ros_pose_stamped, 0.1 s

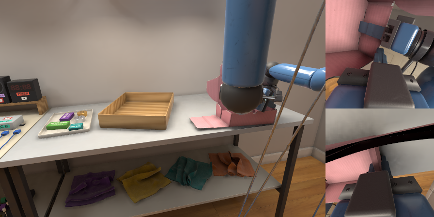R 477 -164 755, 0 2 -100, 1 -100 -2, 14. L 425 -156 822, 31 -84 -45, 15 -42 89, 0. Base. Camera -321 458 1121, 93 -13 -34, -15 -99 -3
right_pose: {position: {x: 0.4769, y: -0.1635, z: 0.7549}, orientation: {x: -1.000, y: -0.004, z: -0.001, w: 0.009}}
right_gripper: {position: 0.0135}
left_pose: {position: {x: 0.4248, y: -0.1560, z: 0.8224}, orientation: {x: 0.837, y: 0.149, z: 0.095, w: 0.517}}
left_gripper: {position: 0.0000}
base: {forward: 0.0000, left: 0.0000, turn_left: 0.000}

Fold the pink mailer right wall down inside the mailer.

right_pose: {position: {x: 0.4767, y: -0.1628, z: 0.7522}, orientation: {x: -1.000, y: -0.003, z: -0.001, w: 0.004}}
right_gripper: {position: 0.0100}
left_pose: {position: {x: 0.4276, y: -0.1585, z: 0.8068}, orientation: {x: 0.846, y: 0.152, z: 0.093, w: 0.503}}
